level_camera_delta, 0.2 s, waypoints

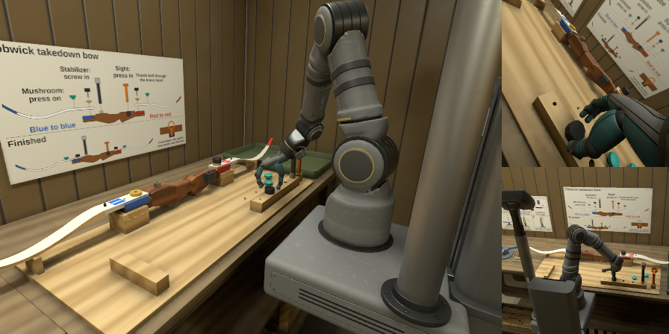R 68 317 843, 0 100 0, -95 0 30, 41, tips 13 12 104, 20 66 106, 6 66 105. Base. Camera 388, 1 29 96, 100 -3 0

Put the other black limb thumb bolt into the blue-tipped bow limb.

R500510500500500500490t500505500i500494500m500495500
